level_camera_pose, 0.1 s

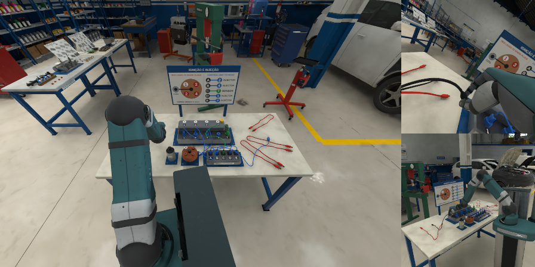R -266 673 677, -18 92 34, 3 -34 94, 2, tips 15 35 124, 16 58 125, 7 45 63. Base. Head -103 45. Camera 1628, 0 71 71, 100 0 0
R434668419482592534503466594002t500500500i500500500m500500500 B500500500 E500500

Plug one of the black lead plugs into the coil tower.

R438665413472589535522470593000t504528488i506472487
